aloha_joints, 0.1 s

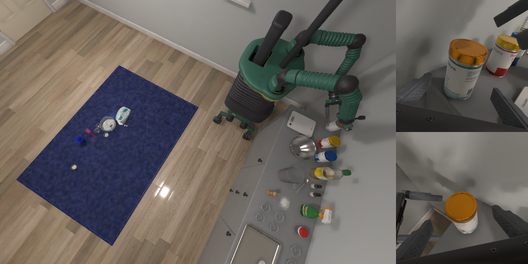R joints 22 45 19 100 68 25 63, 643 -123 982, 49 51 -71, 72 -70 0, 110. L joints 15 71 24 97 121 40 -1, 636 -17 884, 59 -70 -41, -76 -64 0, 110. Torso joints 691. Base. Camera -144 -1054 2012, -11 28 -95, 86 50 4
[0.270, 1.237, 0.422, 1.693, 2.107, 0.694, -0.014, 1.00, 0.381, 0.779, 0.333, 1.742, 1.188, 0.438, 1.097, 1.00, 0.691, 0.000, 0.000, 0.000]

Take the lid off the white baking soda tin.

[0.259, 1.250, 0.422, 1.676, 2.123, 0.692, -0.024, 1.00, 0.357, 0.789, 0.322, 1.717, 1.173, 0.433, 1.126, 1.00, 0.691, 0.000, 0.000, 0.000]
